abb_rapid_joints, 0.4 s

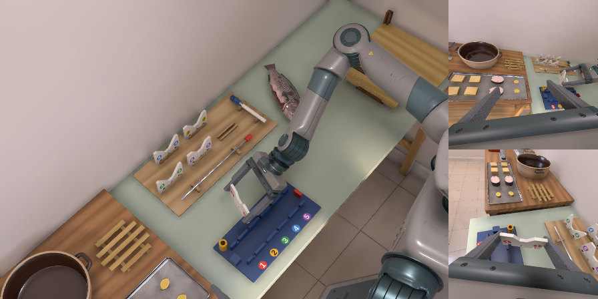R joints 92 25 -114 118 -139 38 59, 575 72 147, 35 59 -73, 86 -51 0, 109. L joints -10 52 48 136 -93 85 22, 456 445 311, 71 -37 -60, -19 -92 35, 128. Torso joints 763. Base. Camera 158 713 1619, 32 -45 -84, -84 -54 -3
T_ROB_R: MoveAbsJ [92.2,25.3,-113.5,117.9,-138.6,38.1,59.0], vmax, fine, tool0;
T_ROB_R: g_MoveTo 109.1;
T_ROB_L: MoveAbsJ [-10.3,52.5,48.2,135.6,-93.4,85.4,21.8], vmax, fine, tool0;
T_ROB_L: g_MoveTo 128.0;
Set_torso [763.3];
Set_base [0.0,0.0,0.0];

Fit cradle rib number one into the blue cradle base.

T_ROB_R: MoveAbsJ [96.3,15.9,-118.8,115.1,-131.3,25.7,47.6], vmax, fine, tool0;
T_ROB_R: g_MoveTo 99.1;
T_ROB_L: MoveAbsJ [-10.1,52.7,48.2,135.6,-93.3,85.5,22.1], vmax, fine, tool0;
Set_torso [761.4];
